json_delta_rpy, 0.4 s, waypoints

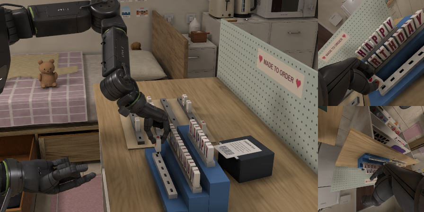R 453 -297 225, 94 22 25, 2 71 -71, 29, tips 12 11 104, 12 68 105, 5 37 62, -9 34 56, -18 33 50. L 545 113 90, 9 3 -100, -96 -26 -9, 9, tips 13 -26 105, 20 -49 105, 5 -48 106, -9 -35 47, -18 -35 43. Base. Camera 650 -930 627, -9 92 -38, 99 10 1

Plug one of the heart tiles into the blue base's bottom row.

{"right": {"position": {"x": 0.1, "y": 0.2, "z": 0.1}, "thumb": {"thumb_x": 0.1, "thumb_y": 0.0, "thumb_z": 0.0}, "index": {"index_x": 0.0, "index_y": 0.2, "index_z": 0.0}, "middle": {"middle_x": 0.0, "middle_y": 0.0, "middle_z": -0.6}, "ring": {"ring_x": 0.0, "ring_y": 0.2, "ring_z": -0.5}, "little": {"little_x": 0.2, "little_y": 0.0, "little_z": 0.0}}, "left": {"position": {"x": 0.2, "y": -0.3, "z": -8.3}, "rotation": {"roll": -0.6, "pitch": 1.2, "yaw": -0.8}, "grip": 0.00, "thumb": {"thumb_x": 1.1, "thumb_y": -13.0, "thumb_z": -3.7}, "index": {"index_x": -1.0, "index_y": 5.7, "index_z": -1.9}, "middle": {"middle_x": -0.6, "middle_y": 6.9, "middle_z": -3.2}, "ring": {"ring_x": -0.2, "ring_y": -0.2, "ring_z": -0.4}, "little": {"little_x": 0.6, "little_y": 0.8, "little_z": 0.7}}, "base": {"forward": -0.1, "left": 0.1, "turn_left": 0.0}}
